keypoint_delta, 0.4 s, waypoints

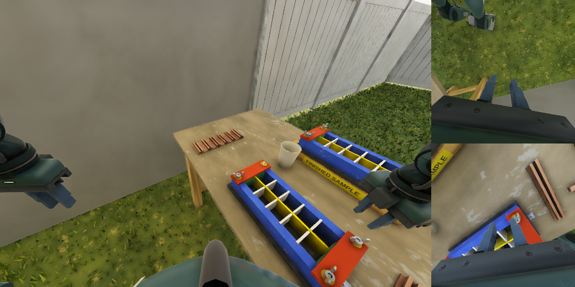R 395 382 178, -1 100 1, 11 1 -99, 30. L -369 319 183, 0 100 -1, -100 0 -2, 30. Base. Head 0 38. Camera 533, 0 62 79, 100 0 0

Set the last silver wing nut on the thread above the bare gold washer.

R594529489523501499476501505 B500500500
